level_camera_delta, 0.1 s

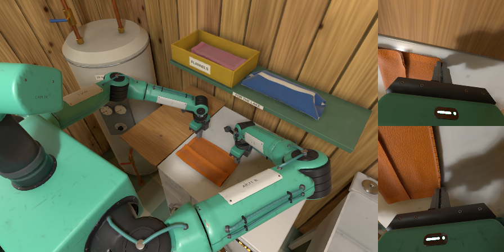R 205 884 558, -3 100 -4, 65 5 76, 3. L 28 884 713, -2 100 -4, 65 4 76, 3. Base. Camera 899, -2 75 66, 100 3 0

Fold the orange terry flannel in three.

R499498497501500499501 L498498499501500500501 B500500500
